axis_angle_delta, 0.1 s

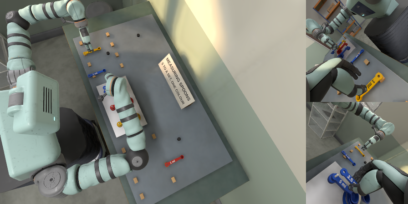R 485 96 101, 0 -1 -100, 0 100 -1, 9, tips 13 28 105, 17 50 106, 4 50 106. L 454 371 66, 0 -1 -100, 0 100 -1, 25, tips 12 -20 105, 17 -58 106, 4 -58 105. Base. Camera 478 -265 898, 19 24 -95, 90 -42 8

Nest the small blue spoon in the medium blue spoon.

right position: -0.3 0.5 -0.9; rotation: 1.00 0.04 -0.06 0.4; gripper: 0.0; thumb: 0.1 1.4 -0.5; index: 0.0 -0.8 -0.3; middle: 0.0 -0.4 -0.2
left position: 0.0 0.4 -1.6; rotation: 0.96 0.27 -0.02 0.6; gripper: 2.6; thumb: 0.0 0.0 0.0; index: 0.0 0.1 0.0
base: 0.0 0.0 0.0
